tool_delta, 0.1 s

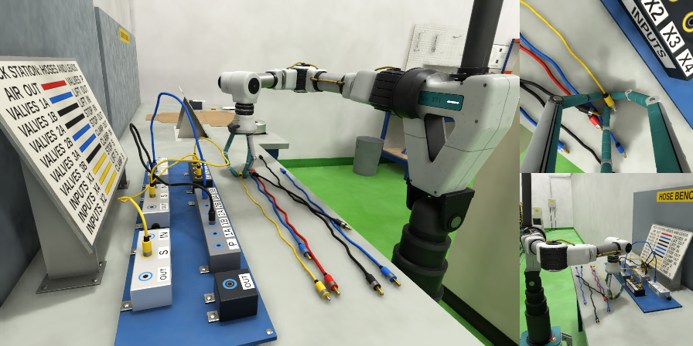R -41 343 908, 0 100 0, -60 0 80, 24, tips 0 -18 199, 16 9 199, -16 9 199. Base. Camera 354, 2 35 94, 100 -6 0

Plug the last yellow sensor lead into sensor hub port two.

R500500502500500500501t500500500i500500500m500500500 B500500500
